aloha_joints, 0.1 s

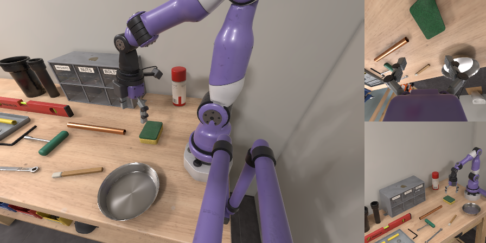R joints 9 -10 129 -1 52 110, 241 -34 130, 14 -1 -99, -88 46 -13, 82. Camera 17 316 418, 15 -76 -63, -98 -20 0
[0.154, -0.169, 2.260, -0.021, 0.913, 1.918, 1.00]

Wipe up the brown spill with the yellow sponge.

[-0.012, -0.095, 2.317, 0.248, 0.826, 1.715, 1.00]
